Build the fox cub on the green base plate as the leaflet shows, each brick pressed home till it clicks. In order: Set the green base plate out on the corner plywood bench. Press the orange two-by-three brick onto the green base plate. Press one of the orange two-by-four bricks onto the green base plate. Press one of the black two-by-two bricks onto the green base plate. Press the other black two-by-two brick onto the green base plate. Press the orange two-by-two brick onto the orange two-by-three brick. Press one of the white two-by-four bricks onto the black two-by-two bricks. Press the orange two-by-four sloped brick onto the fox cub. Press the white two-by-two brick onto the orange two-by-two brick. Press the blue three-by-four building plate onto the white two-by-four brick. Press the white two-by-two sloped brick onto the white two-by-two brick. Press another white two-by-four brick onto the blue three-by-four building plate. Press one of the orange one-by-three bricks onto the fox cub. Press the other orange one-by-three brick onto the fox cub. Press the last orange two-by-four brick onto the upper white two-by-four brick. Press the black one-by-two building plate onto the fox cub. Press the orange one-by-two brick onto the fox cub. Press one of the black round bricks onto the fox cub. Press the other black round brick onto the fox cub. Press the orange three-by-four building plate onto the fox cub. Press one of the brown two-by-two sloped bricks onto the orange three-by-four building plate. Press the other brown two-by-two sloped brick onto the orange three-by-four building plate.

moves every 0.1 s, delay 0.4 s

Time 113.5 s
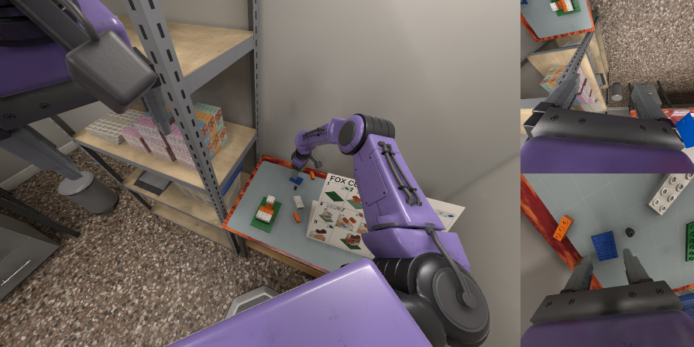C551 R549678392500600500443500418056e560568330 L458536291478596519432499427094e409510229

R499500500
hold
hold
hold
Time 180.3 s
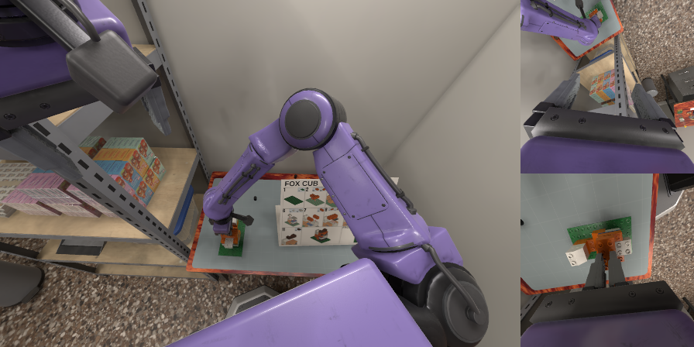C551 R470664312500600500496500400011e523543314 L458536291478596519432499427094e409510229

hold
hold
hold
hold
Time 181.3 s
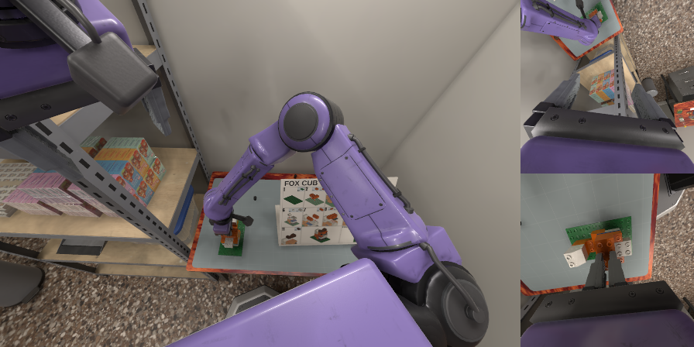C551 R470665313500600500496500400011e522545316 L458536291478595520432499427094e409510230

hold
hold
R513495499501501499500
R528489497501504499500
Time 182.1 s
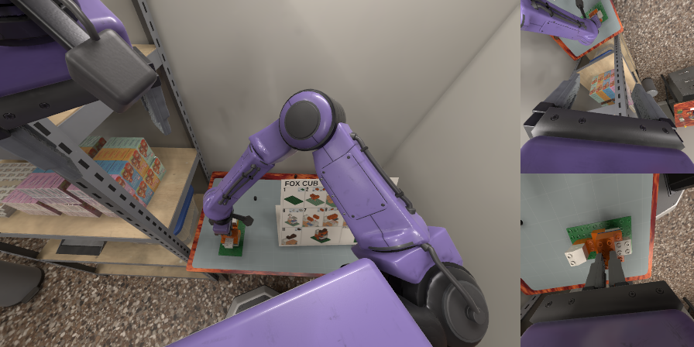C551 R474663312501600501495501400011e524541314 L458536291478596519432499427094e409510229

R576487490496543499540
R576491493496540498540
R573496496496535498529
R571499497496530497500
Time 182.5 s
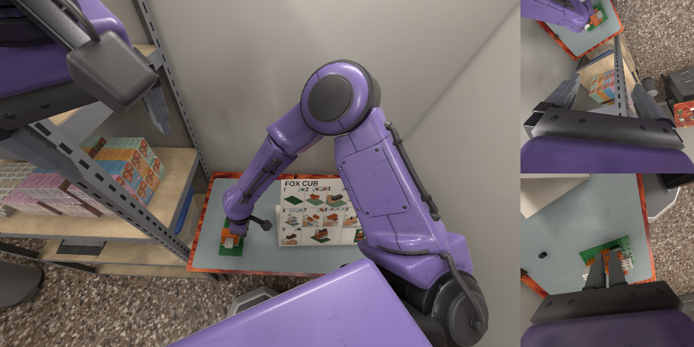C551 R492657309500600500467500406011e534527309 L458537291478596519432499427094e409510229

R571504498495525497500
R571507497494522496500e543501506
R573510497494519496500e548506509
R574512497493517496500
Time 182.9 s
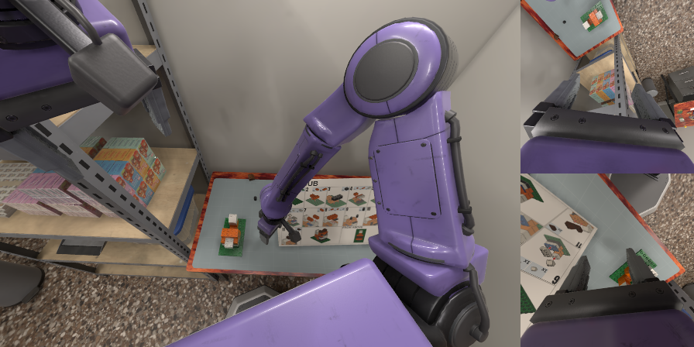C551 R519654307501600494426497432073e545520306 L458537291478596519432499427094e409510229

R574513497494516496500
R574513497494515496500
R573512497495516497500
R573511497495516497500
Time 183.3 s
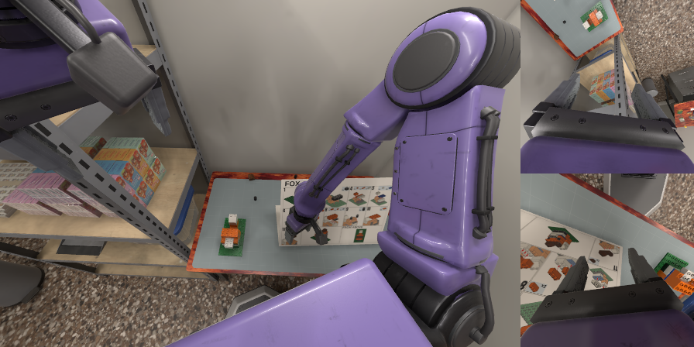C551 R540656306502599488414495450073e561521308 L458536291478596519432499427094e409510229

R573511497497517498500
R574511497498518498500e556513474
R575512497501519500500e552513470
R575513497504520502500e545512469
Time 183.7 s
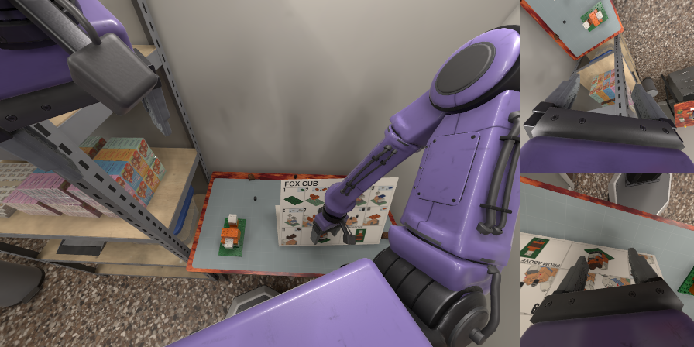C551 R567661306501598481405495469073e581525307 L458537291478596519432499427094e409510229

R569512497507519504500e538512469
R561512498509517504500e534512469
R554511498510515505500e526512476
R552513498511516504500e519513486
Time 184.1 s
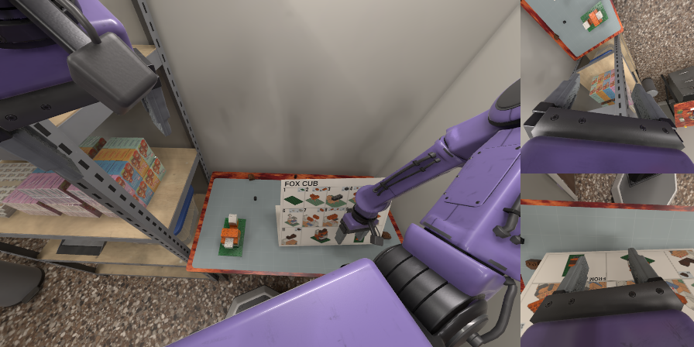C551 R591665305496598481401494490073e600529297 L458536291478596519432499427094e409510229

R555514498512517503500e514515494
R559516497510518500500e512518500
R562518495506519495500e509521508
R559520493501520490500e505523516
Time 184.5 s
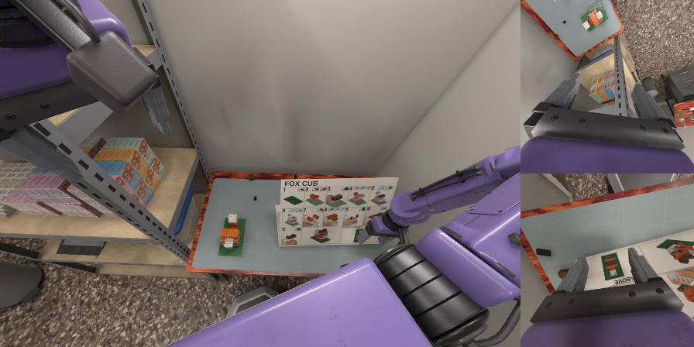C551 R610669305486599493401487509073e610533288 L458536291478596519432499427094e409510229

R549521493497518488500e501523522
R535519494495514489500e498521522
R519513497496508492500e498514515
Re498507508
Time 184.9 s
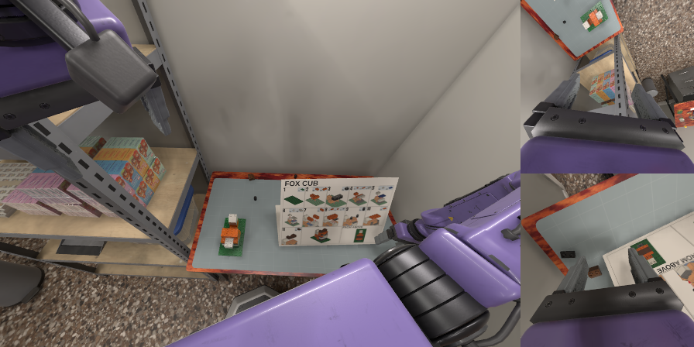C551 R627674303488599504404487526073e613540290 L458536291478596519432499427094e409510229

hold
hold
hold
R499505498
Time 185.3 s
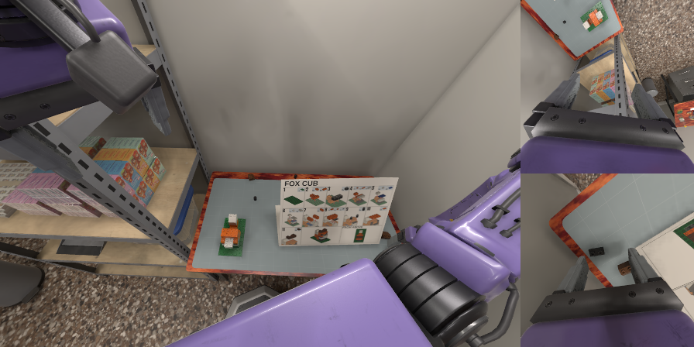C551 R639680301499600500409499541073e613545295 L458536291478596519432499427094e409510229

R499511496
R499517496
R499520498
R500518499
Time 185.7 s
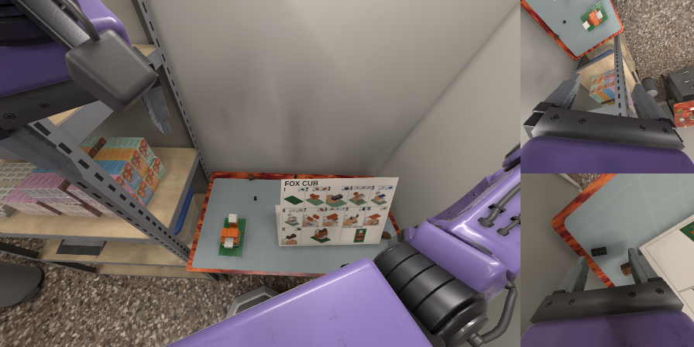C551 R639680302500600500409500541073e613545296 L458536291478596519432499427094e409510229

R500514500
R500508500
hold
hold
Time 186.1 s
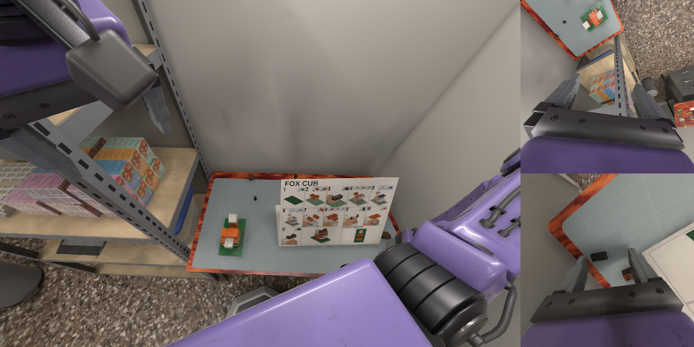C551 R639685301500600500409500541073e615550295 L458536291478596519432499427094e409510229

hold
R500500500500500500460
R500500500500500500460
R500500500500500500460
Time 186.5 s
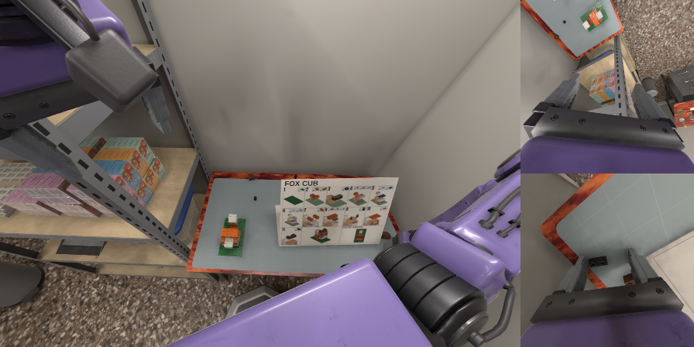C551 R639688300500600500409500541073e616552295 L458536291478596519432499427094e409510229

R500500500500500500467
hold
hold
hold
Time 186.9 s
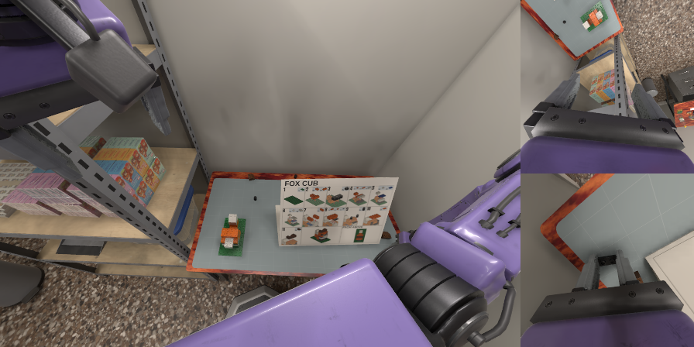C551 R639688300500600500409500541031e616552295 L458536291478596519432499427094e409510229

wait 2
Re503499495
Re506499490
Re508499486
hold
Re507500487
hold
R499500500e507500486
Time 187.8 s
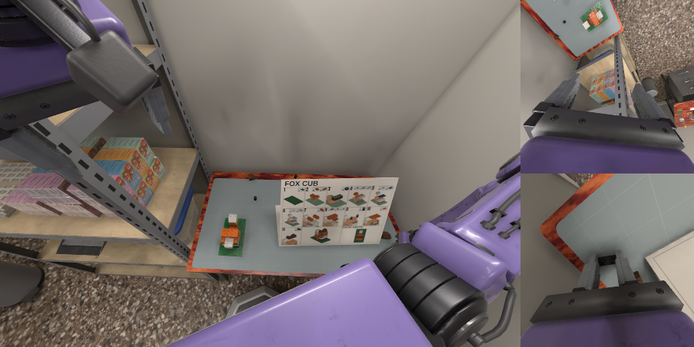C551 R639688300500600500409500541031e617552293 L458537291478596519432499427094e409510229

R493494500499500500500
R484484502497499501500
R471477502494497501500
R458475501490495501500
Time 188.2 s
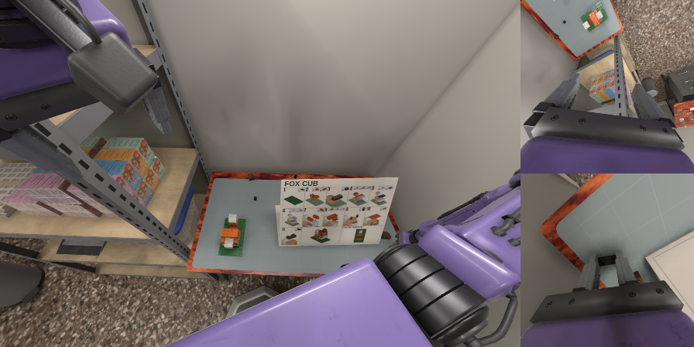C551 R639688301500600500409500541031e619552289 L458537291478596519432499427094e409510229

R449479498488493500500
R444483495486492499500
R442487493487491499500
R442489493488491499500
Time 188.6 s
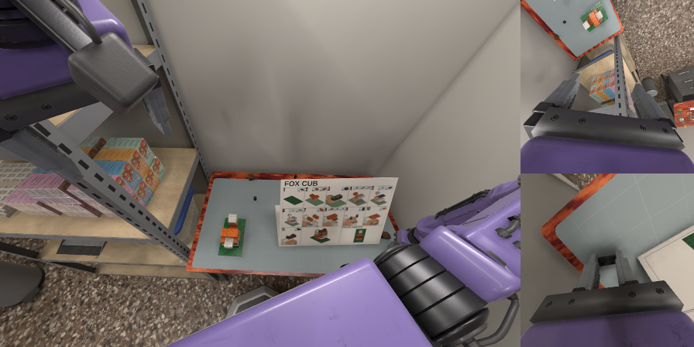C551 R633683301500600496408501540031e614546293 L458536291477595519432499427094e408510229

R441488494490490500500
R439487495491490501500
R437485496493490501500
R435484498494490501500
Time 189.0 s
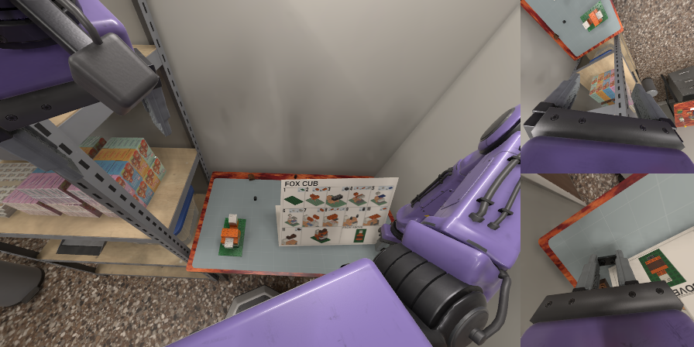C551 R615678299502598482405508530031e597540309 L458537291478596519432499427094e409510229

R434484500494490500500
R432485502495490499500
R431486504495490496500
R431487505496491493500
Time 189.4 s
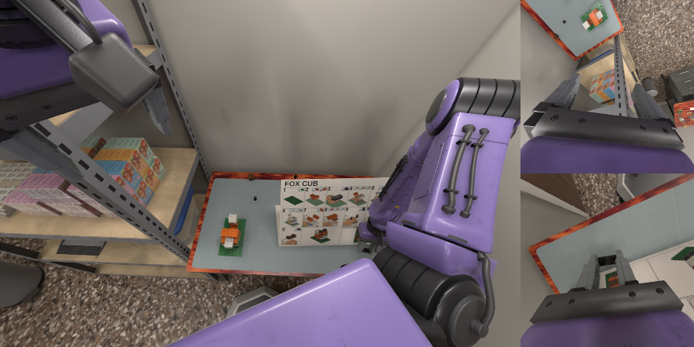C551 R592672298506596472402511517031e578537317 L458537291478596519432499427094e409510229

R432488507496492491500
R434490508497493489500
R436492510498494488500
R439494509499495488500e437503469
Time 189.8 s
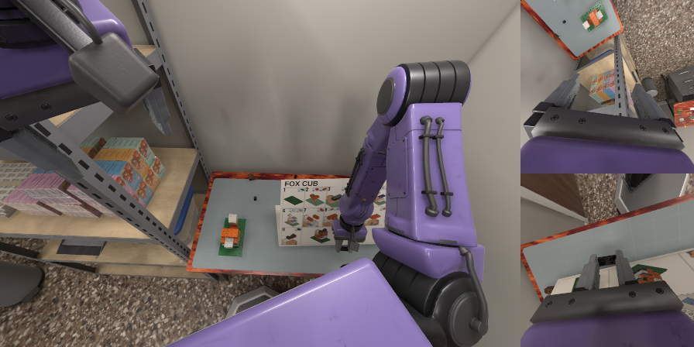C551 R572668298512594467401514506031e551533318 L458537291477596519432499427094e409510229

R441494510500496488500e456504475
R444494510501497489500e473504483
R444494510502499490500e485504491
R443494509503500492500e491505497
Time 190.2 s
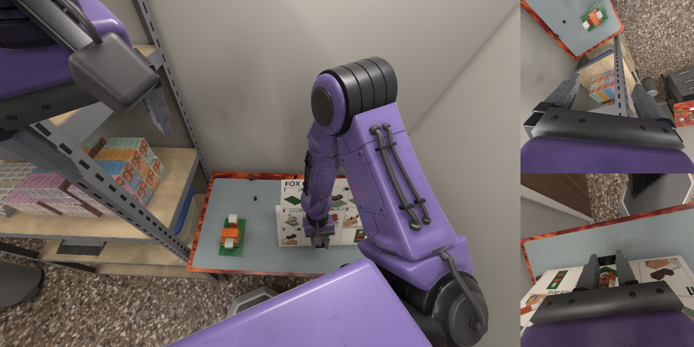C551 R548665300529589466405530496031e524533309 L458537291478596519432499427094e409510229

R438493507505502494500e496506501
R432492506508504497500e499506504
R426492504511506501500e501506506
R422492503514508505500e502505506
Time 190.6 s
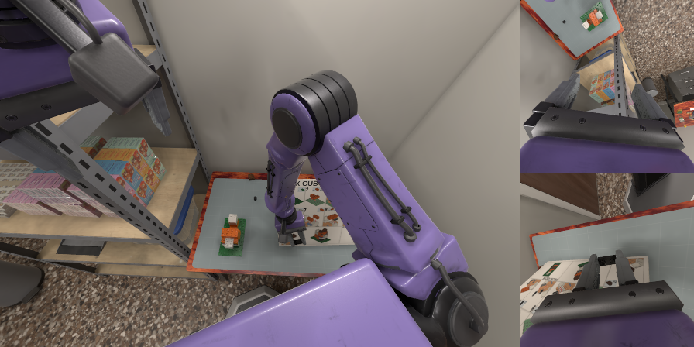C551 R529663303541585468409541494031e517534304 L458536291478596519432499427094e409510229

R419495502517507512500e502504505
R418499500519505519500e501503503
R421506497519499526500e500503502
R429513493516494531500e497505501
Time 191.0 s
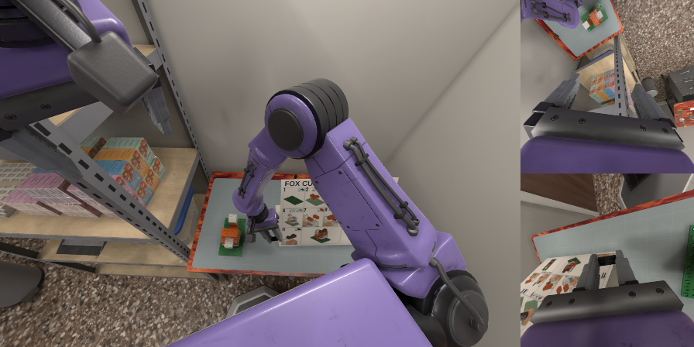C551 R505660304541588475410543503031e516536305 L458537291478596519432499427094e409510229

R445520490511492528500e495510503
R466524491506493520500e494515505
R484521494e495516506
R494514497
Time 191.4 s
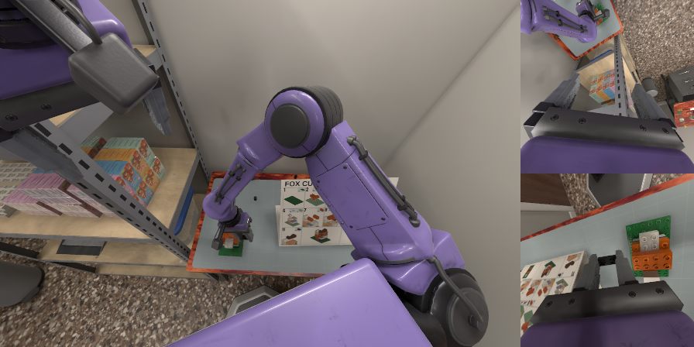C551 R482661304522597492403523512031e516538306 L458537291478596519432499427094e409510229

R499506500
hold
R501500500
hold
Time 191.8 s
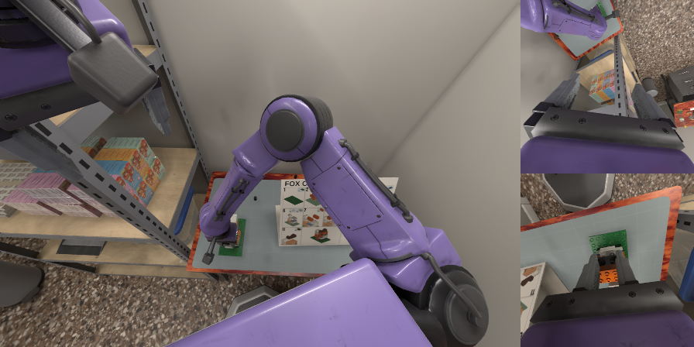C551 R470668301501600500400501505031e514542308 L458536291478596519432499427094e409510229

hold
hold
hold
hold
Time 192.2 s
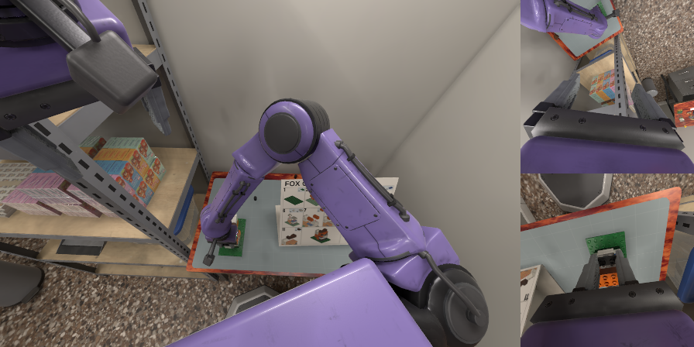C551 R470668301500600500400500505031e514543308 L458536291478596519432499427094e409510229

R501501500500499500500
R502502500e503503505
R502503500e504505507
R502503500500499500500e504506507
R501505500e501506504
R500506500e499506502
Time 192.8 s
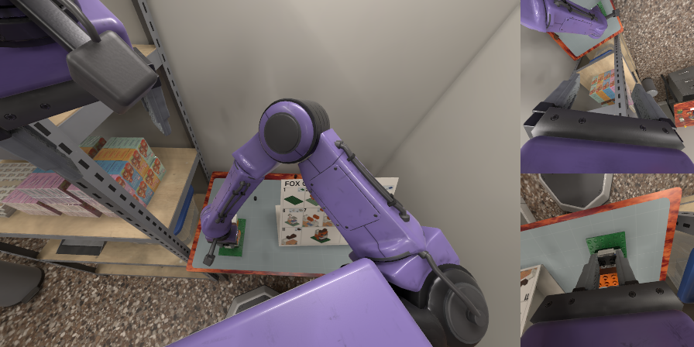C551 R470669301500600500400500505031e514543308 L458536291478596519432499427094e409510229

R500507500e499507503
R500508500e500508504
Re500508504
hold
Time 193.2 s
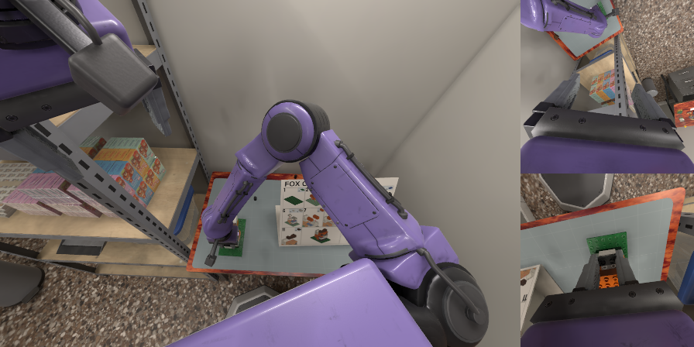C551 R470670301500600500400500504031e515545310 L458537291478596519432499427094e409510229

hold
hold
R500503500
R500500500500500500510
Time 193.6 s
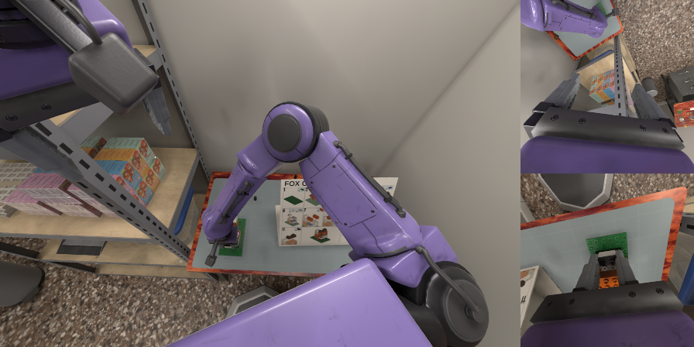C551 R470671302500600500400500504031e515546312 L458537291478595519432499427094e409510229

R500500500500500500506
hold
hold
R500499500
hold
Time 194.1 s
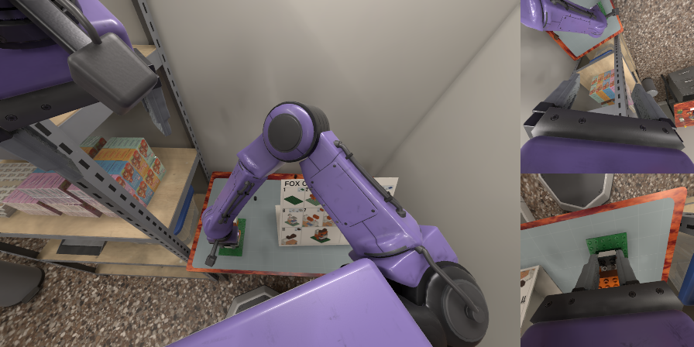C551 R470671301500600500400500504037e516546311 L458537291478596519432499427094e409510229

hold
hold
R500484500
R502467502
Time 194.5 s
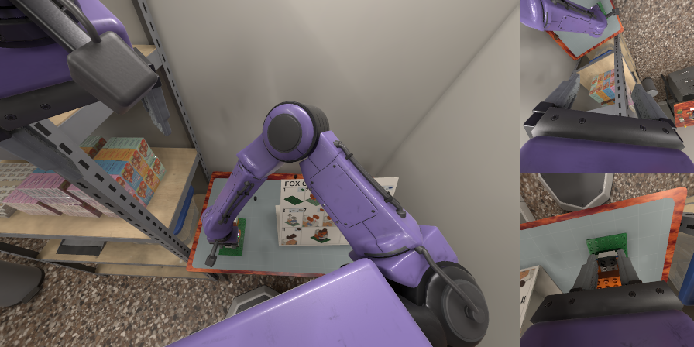C551 R470671301500600500400500504037e516546311 L458536291478596519432499427094e409510229

R512452512500497499500e536470507
R524447524499495499500e553471513
R534445534499499498500e563471513
R538444539499506497481e564470506
R540443541500516496500e560470497
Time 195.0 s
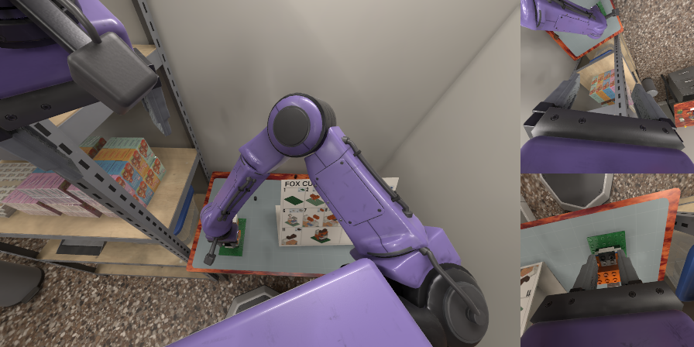C551 R471662302500600501400500503037e521540311 L458537291478596519432499427094e409510229

R541443541500523496500
R544445540501529497500
R547448541501533497500
R552454542501536498500e548479480
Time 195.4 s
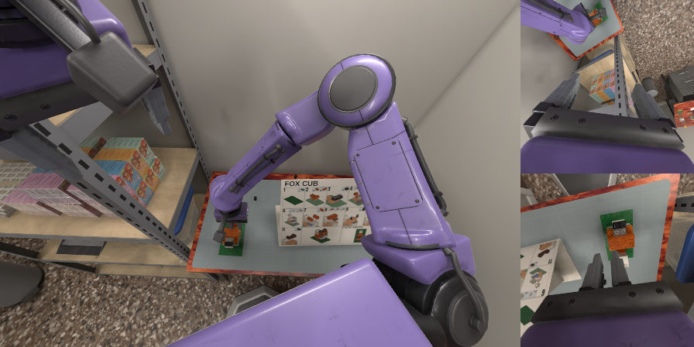C551 R484641316503600500401503511018e541530314 L458536291478596519432499427094e409510229

R556460542500537498500e547485481
R559470541500536499500e545491483
R560478538499534499500e539495484
R560486535499530499500e535499487
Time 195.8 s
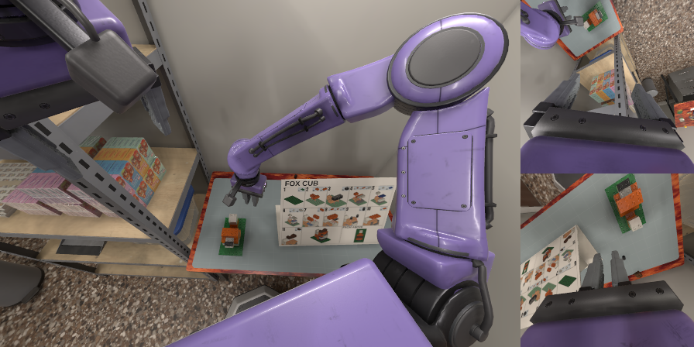C551 R500624330505600499412505546018e559521308 L458536291478596519432499427094e409510229

R559491533499526498500e531502490
R560497530498523498500e527505494
R560503529498520498500e524507496
R561508527498517497500e522508499
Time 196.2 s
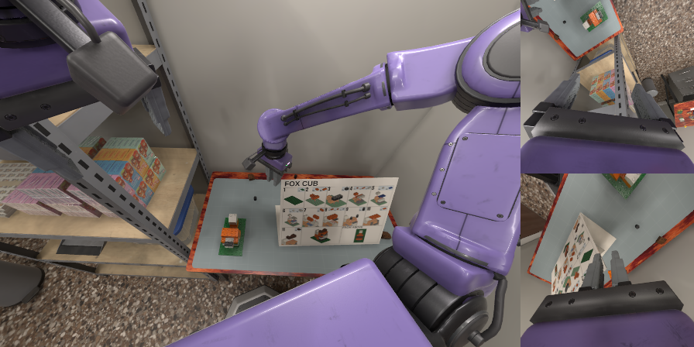C551 R517617341504600497432505573018e573518303 L458536291478596519432499427094e409510229

R561511525498514496500e520510501
R561514523499511496500e519512502
R563518523499509496500e519515503
R566522522500508497500e521517503
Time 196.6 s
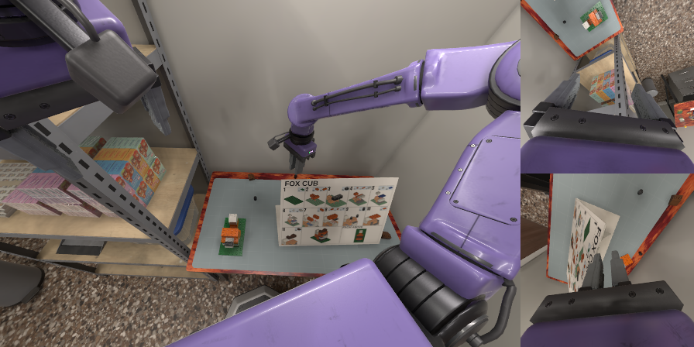C551 R538618352505600493453509588018e582520301 L458536291478596519432499427094e409510229

R570525522500508497500e524520504
R572528520501508498500e527522502
R574530519503509500500e529525500
R573533516504512501500e530527497
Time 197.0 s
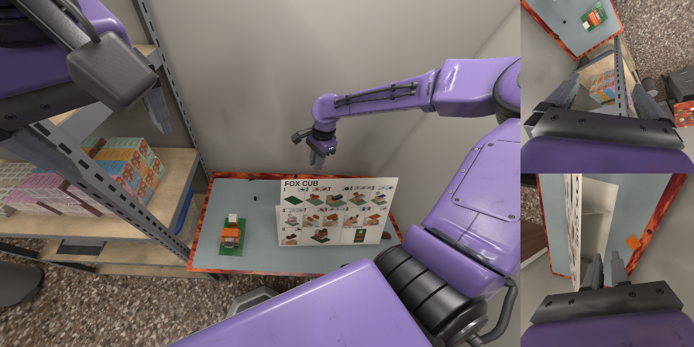C551 R557622359508599491462511592018e589525302 L458536291478596519432499427094e409510229

R572535513505515502500e529528496
R570538510505519502500e526529497
R568540507505522502500e523530498
R563542504505525502500e521531499
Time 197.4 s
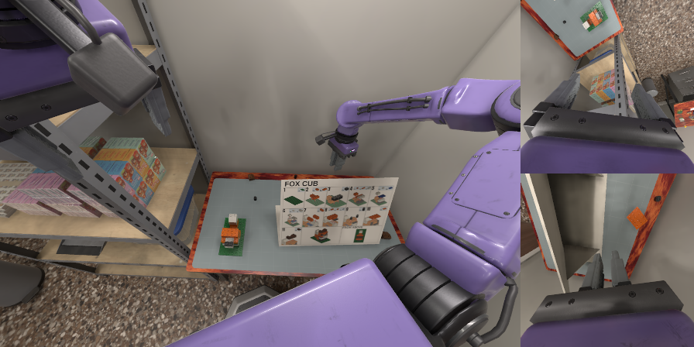C551 R580632366506600492472509596018e599533302 L458537291478596519432499427094e409510229

R559542502504526501500e517531501
R556542499503526501500e515532502
R554542496502524500500e513534503
R555545492502520500500
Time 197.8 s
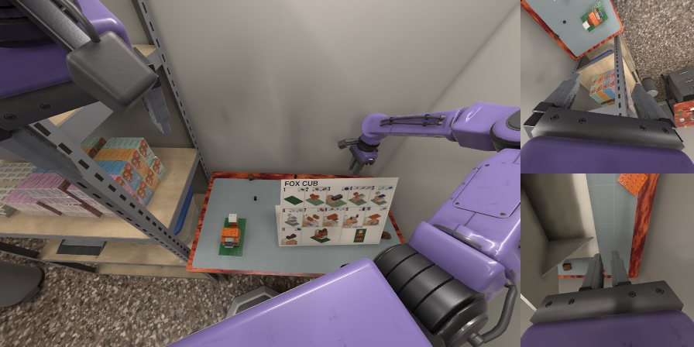C551 R605647369501600497499503600018e607543301 L458536291478596519432499427094e409510229

R555547487502516500500
R553548481501508500500
R547545478501501500500
R538540479501495499500
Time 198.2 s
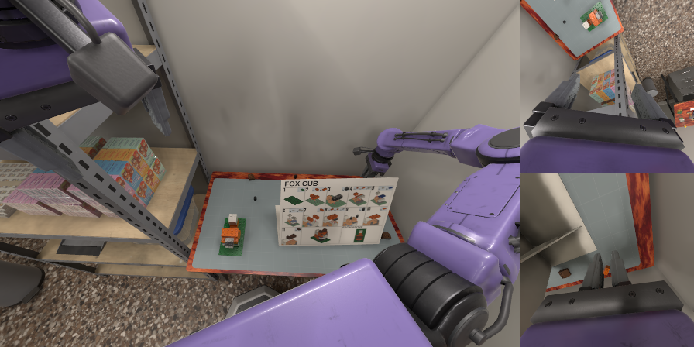C551 R621659368500600498523502597018e612555302 L458537291478596519432499427094e409510229

R527533482501493499500
R516522489
hold
R502503499
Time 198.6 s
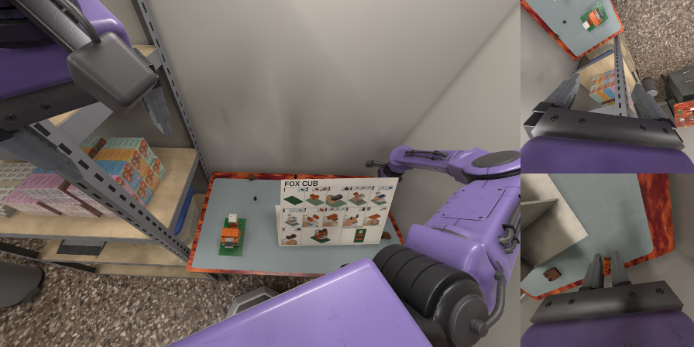C551 R638676361499600499527501596018e616567300 L458536291478596519432499427094e409510229

hold
hold
hold
R500503499
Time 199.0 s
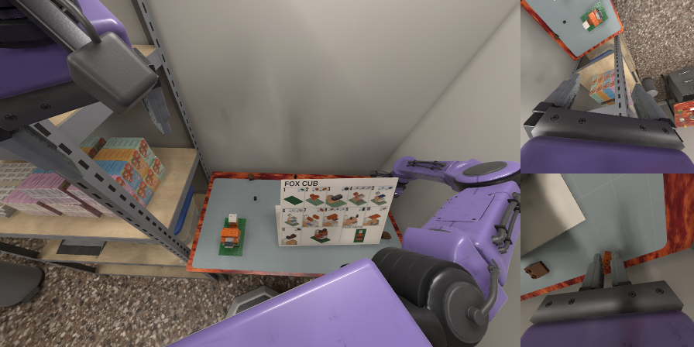C551 R641680359500600499523500597018e616571300 L458537291478596519432499427094e409510229

R499507498
R500510498
R500510499
R500507500
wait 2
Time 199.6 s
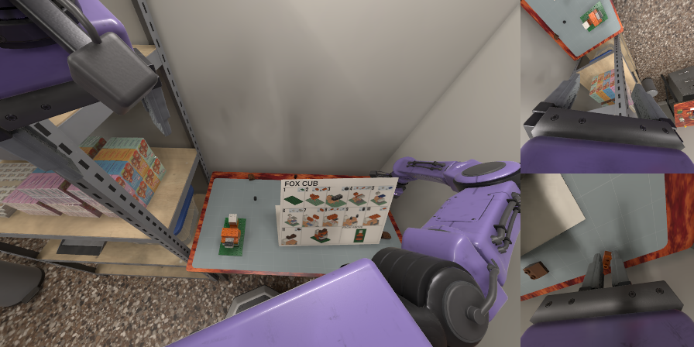C551 R641682359500600500524500597018e616572301 L458537291478596519432499427094e409510229

hold
R500500499500500500482
hold
hold
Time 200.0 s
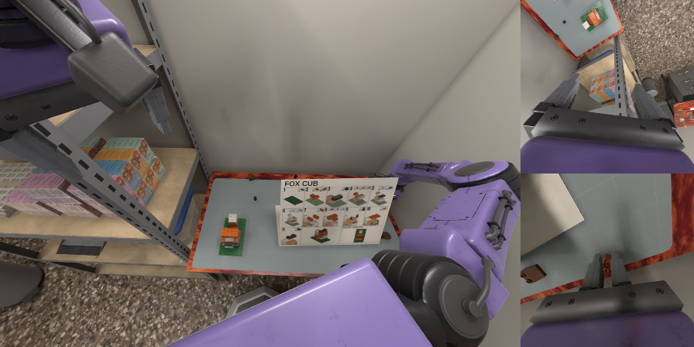C551 R641684359500600500524500597018e615573302 L458537291478596519432499427094e409510229

hold
hold
hold
R490490504496504500500
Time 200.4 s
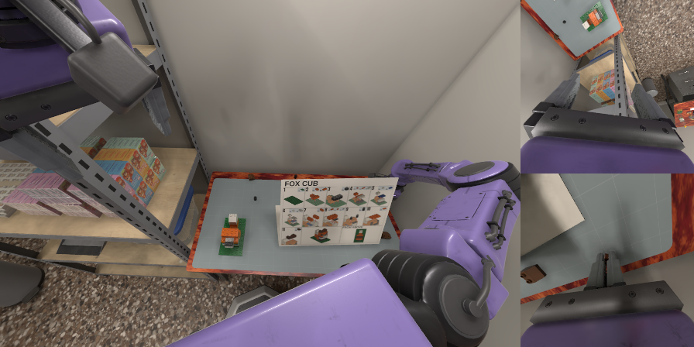C551 R641684359500600500524500597008e615573302 L458537291478596519432499427094e409510229

R479479508492508500500e492489510
R461469514489511500500
R447465516488509500500
R436464516492503501500
R431464515496497501500
R429465512502490501500e488464504
R429466510505486501500e489463499
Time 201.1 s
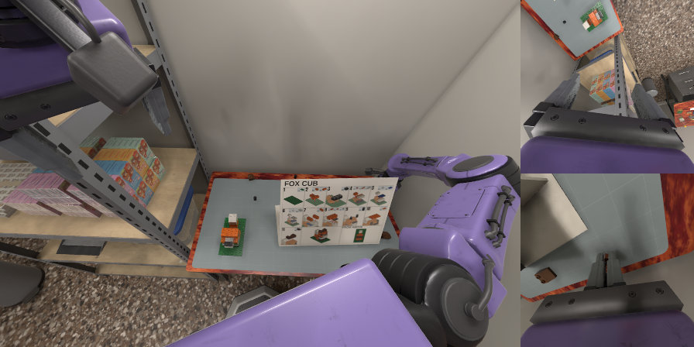C551 R630676362499599490533510594008e611567306 L458536291478596519432499427094e409510229

R429468508507484501500e489466498
R430469507507485501500e486468499
R430470505506486501500e482469501
R430469504505488501500e479471503
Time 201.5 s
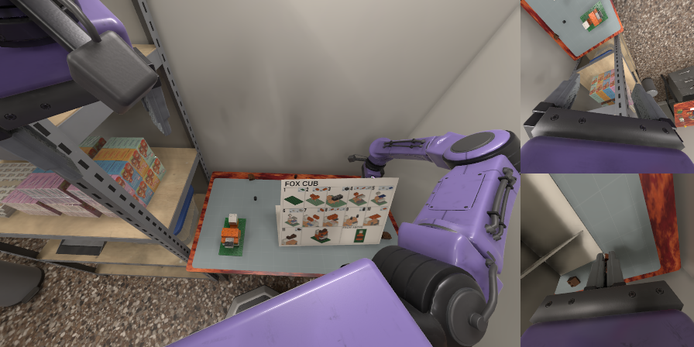C551 R610665366500599488528512595008e606555308 L458536291478596519432499427094e409510229

R431470502503490501500e476473505
R432471499502491501500e473475505
R433472497501493501500e471477506
R433474495501495500500e469478505
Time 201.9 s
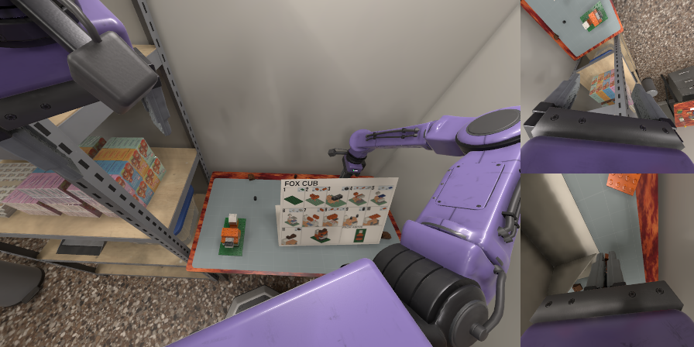C551 R584654369501600497509503600008e600544309 L458536291478596519432499427094e409510229

R432476491501496500500e468480506
R430480487500496500500e466482506
R429484482500494501500e464483505
R430487479500493501500e463486505
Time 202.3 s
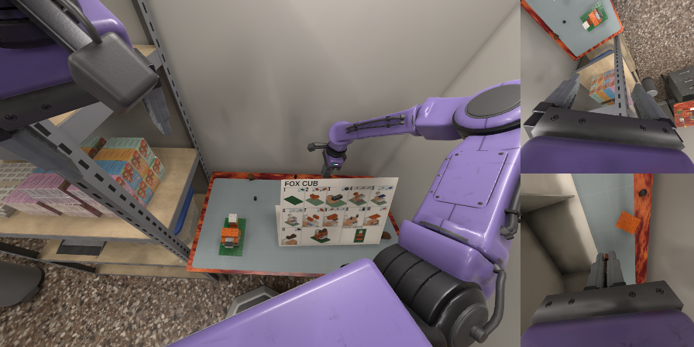C551 R561644368500600499500501600008e591536311 L458536291478596519432499427094e409510229

R432491476500490501500e464488504
R434493474500487501500e465491504
R436496471501482501500e467493503
R438498468501477501500e468496503
